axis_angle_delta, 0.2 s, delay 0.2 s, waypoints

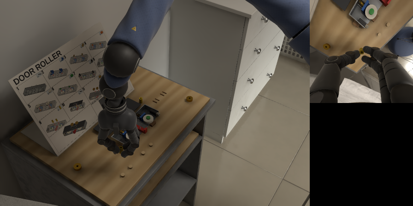R 582 -601 108, 0 1 -100, -79 62 1, 4, tips 0 -14 176, 15 13 178, -15 11 177. Base. Camera 956 56 1023, -44 -57 -69, -79 61 0

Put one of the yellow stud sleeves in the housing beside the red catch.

position: -7.4 -7.9 0.1; rotation: -0.02 0.09 1.00 24.6; gripper: 0.1; thumb: 0.0 0.1 0.0; index: 0.0 -0.2 -0.1; middle: 0.0 0.0 0.0
base: 0.0 0.0 0.0
